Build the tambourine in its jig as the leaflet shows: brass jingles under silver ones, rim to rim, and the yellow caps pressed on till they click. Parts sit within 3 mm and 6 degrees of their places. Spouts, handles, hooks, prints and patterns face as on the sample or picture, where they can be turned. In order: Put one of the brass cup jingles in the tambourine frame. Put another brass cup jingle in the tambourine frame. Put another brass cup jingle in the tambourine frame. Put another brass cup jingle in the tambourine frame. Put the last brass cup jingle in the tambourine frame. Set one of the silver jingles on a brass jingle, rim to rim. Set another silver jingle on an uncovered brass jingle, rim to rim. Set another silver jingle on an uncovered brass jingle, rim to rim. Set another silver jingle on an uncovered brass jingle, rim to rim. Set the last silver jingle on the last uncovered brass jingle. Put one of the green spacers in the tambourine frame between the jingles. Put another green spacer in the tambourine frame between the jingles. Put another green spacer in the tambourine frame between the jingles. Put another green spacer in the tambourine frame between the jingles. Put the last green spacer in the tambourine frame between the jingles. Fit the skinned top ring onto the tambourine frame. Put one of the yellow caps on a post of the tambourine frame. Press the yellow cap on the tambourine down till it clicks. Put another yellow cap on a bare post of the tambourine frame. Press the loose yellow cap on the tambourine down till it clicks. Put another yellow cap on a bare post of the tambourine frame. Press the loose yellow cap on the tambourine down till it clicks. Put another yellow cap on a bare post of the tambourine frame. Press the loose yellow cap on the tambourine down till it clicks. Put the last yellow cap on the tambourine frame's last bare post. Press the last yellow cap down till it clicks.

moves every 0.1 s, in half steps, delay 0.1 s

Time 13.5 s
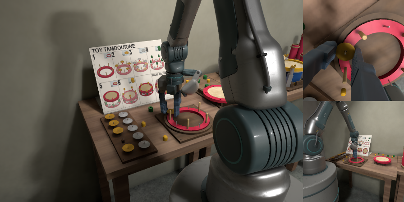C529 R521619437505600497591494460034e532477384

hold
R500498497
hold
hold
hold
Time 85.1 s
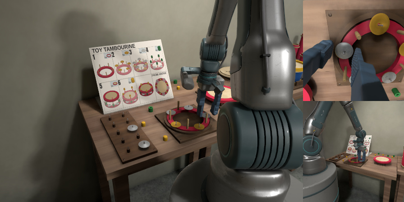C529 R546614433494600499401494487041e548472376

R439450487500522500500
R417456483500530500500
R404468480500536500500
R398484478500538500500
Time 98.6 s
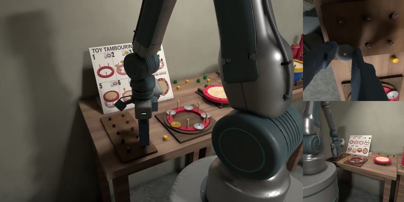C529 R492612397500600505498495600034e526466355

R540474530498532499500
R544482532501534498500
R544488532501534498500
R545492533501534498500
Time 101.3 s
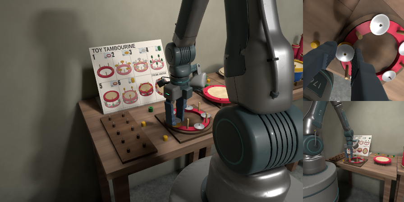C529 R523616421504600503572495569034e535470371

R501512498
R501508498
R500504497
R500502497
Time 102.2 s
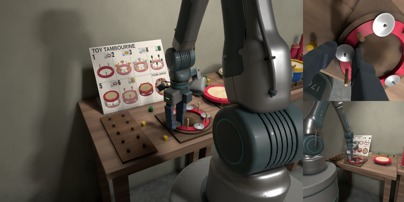C529 R523619421504600503572495569034e534471374

hold
hold
hold
R502494501
R502482501
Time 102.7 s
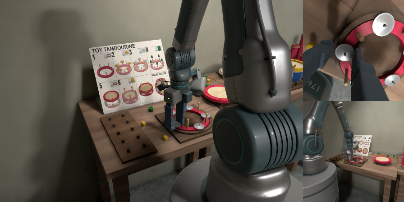C529 R523619421504600503572495569041e534471373

R503468500
R507454508502500501500
R513446523503502502500
R524456547506504505486
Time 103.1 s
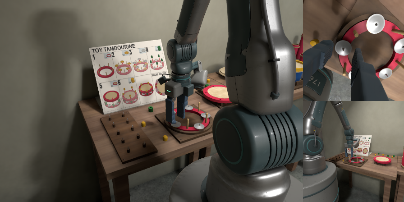C529 R525609424503600504573495569041e538468367

R537476575509506507500
R545494594511508512500
R546498600513508510500
R541498599514508508500
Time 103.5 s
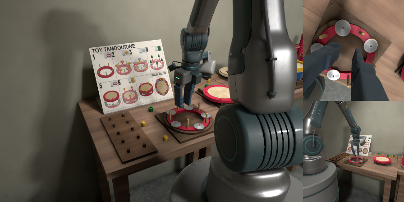C529 R534607443496599511576496564027e543471373

R534498601514508508500
R526498605515508510500
R522498607515508510500
R517496608514508508500
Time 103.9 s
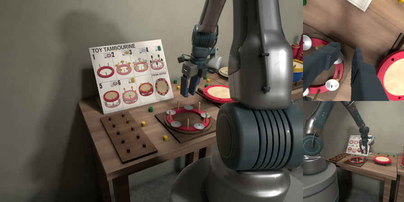C529 R540607466490597521580496559027e547476385

R511496608514508508500
R503496609517508508500
R495498609517508508500
R488496608517508508500
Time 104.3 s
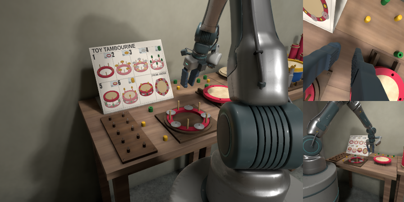C529 R542607487486594530584496555027e549483393

R485496608517508508500
R478496608517508508500
R470496606517510508500
R464498604517510508500
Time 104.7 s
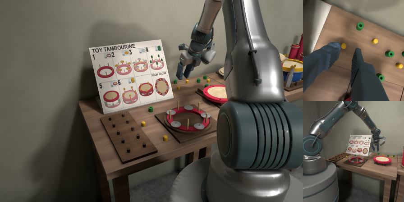C529 R538607514482589541588495548027e548496407

R462500600517508508500
R468514582513506506500
R479534552509504505500
R487540526
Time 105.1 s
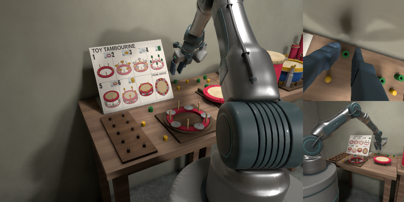C529 R532611532480585549590496543027e546508416

R491530508
R494516501
hold
hold
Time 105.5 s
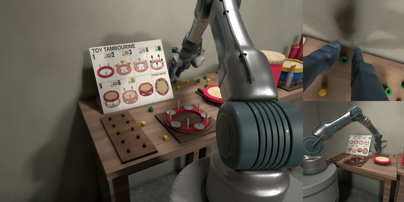C529 R531616533480584550590496543027e545511419

hold
hold
hold
R498496496
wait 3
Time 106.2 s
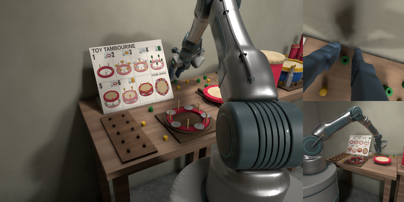C529 R531616533480584550590496543027e545511418

R498506499
R498516499
R497524498
R497526498
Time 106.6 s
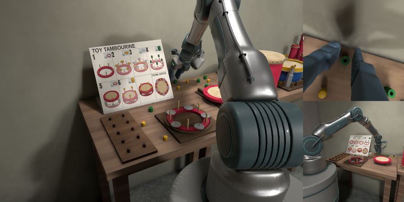C529 R531619533480584550590495543027e545513420

R497520498
R497508498
hold
hold
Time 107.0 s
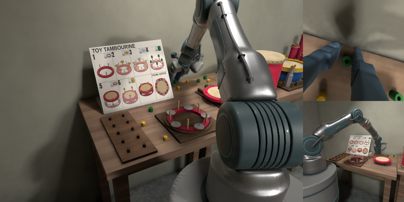C529 R530622533480584550590496543027e545515420

R500496497500500500487
hold
hold
hold
hold
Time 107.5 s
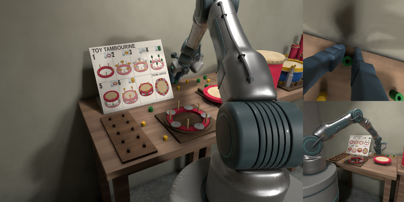C529 R530622533480584550590496543018e545514420

R500486497
R498472496501498498495
R497454485501490498500
R495444471500482500500
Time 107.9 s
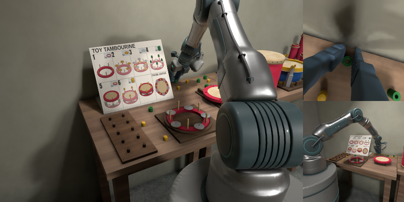C529 R530620533480584550590495544018e545513419

R495436465499474502500
R493434464499466502500
R492438458500462500500
R493442451500462500500
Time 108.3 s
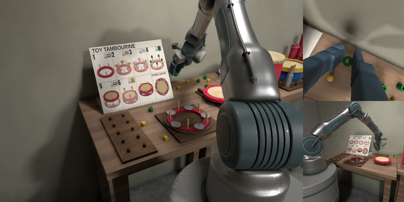C529 R529605525469584545578495562017e548502412

R490450441499462502500
R489462433500462500500
R489476427500462500500
R488486424497462500500
